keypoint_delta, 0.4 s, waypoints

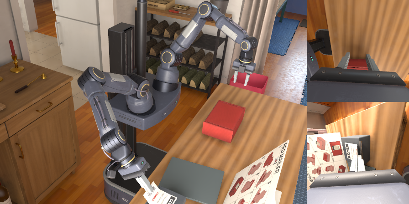R 14 885 765, 59 74 -31, -65 67 35, 0. L 508 828 1482, -1 100 0, 86 1 -51, 50. Base. Camera 990, 2 55 83, 100 -3 0

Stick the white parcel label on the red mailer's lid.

R516439492502497499496503502 L500500500 B500500500
